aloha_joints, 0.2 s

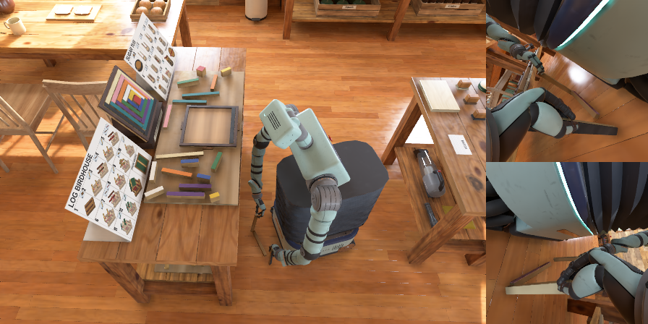R joints 43 29 -85 51 -12 24 -23, 330 -111 187, 41 24 -88, -46 89 3, 0, tips 10 34 103, 18 36 101, 3 52 106. L joints 37 26 -76 45 0 19 -11, 311 144 156, 23 -2 -97, -4 100 -4, 5, tips 13 -30 105, 17 -45 105, 3 -50 105. Torso joints 19. Base. Camera 654 821 2048, -15 -58 -80, -97 25 -1
[0.638, 0.455, -1.330, 0.783, 0.008, 0.327, -0.185, 0.06, 0.013, -0.030, 0.105, 0.017, -0.045, 0.105, 0.003, -0.050, 0.105, 0.759, 0.511, -1.487, 0.892, -0.202, 0.425, -0.403, 0.00, 0.010, 0.034, 0.103, 0.018, 0.036, 0.101, 0.003, 0.052, 0.106, 0.019, 0.000, 0.000, 0.000]

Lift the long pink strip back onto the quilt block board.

[0.625, 0.455, -1.307, 0.804, 0.010, 0.287, -0.199, 0.00, 0.013, -0.034, 0.104, 0.017, -0.046, 0.104, 0.003, -0.046, 0.103, 0.759, 0.511, -1.487, 0.892, -0.202, 0.425, -0.403, 0.00, 0.013, 0.053, 0.095, 0.016, 0.031, 0.098, 0.004, 0.036, 0.098, 0.019, 0.000, 0.000, 0.000]
